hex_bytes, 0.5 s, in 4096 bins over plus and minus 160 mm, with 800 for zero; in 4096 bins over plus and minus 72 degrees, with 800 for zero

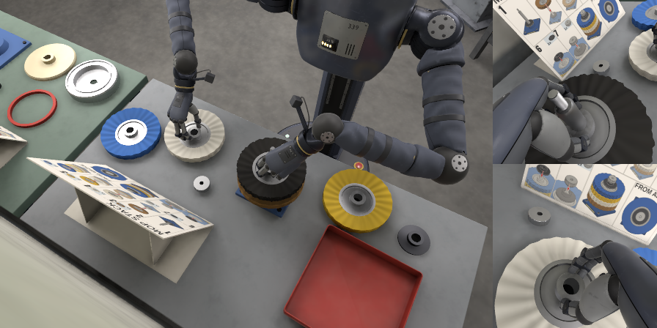R -200 950 696, 25 96 -15, -52 0 -85, 37, tips 15 21 124, 23 73 125, 5 73 125, -10 40 58, -21 40 53. L 48 865 510, -14 96 25, 86 -1 50, 37, tips 15 -20 124, 23 -72 125, 5 -72 125, -10 -40 59, -21 -40 53. Base. Camera 994, -2 86 51, 100 3 0

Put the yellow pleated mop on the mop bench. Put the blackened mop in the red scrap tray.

99980C44782D7FE77BC458008008008008008008008008007F480A7FB80080080098A80E2C483780574FC487FA7F17F6800800800800800800800800800800800800800800800
